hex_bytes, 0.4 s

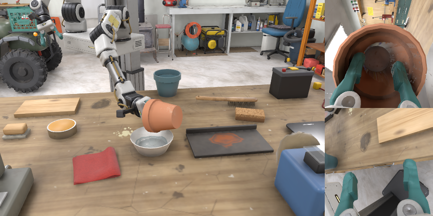R -519 246 1257, 42 70 -58, -91 35 -23, 72. L -11 370 723, 57 -11 -81, 26 96 5, 43. Camera 498, 0 43 90, 100 0 0

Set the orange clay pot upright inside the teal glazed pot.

8008008008008008000008027FB7F78187FC810000
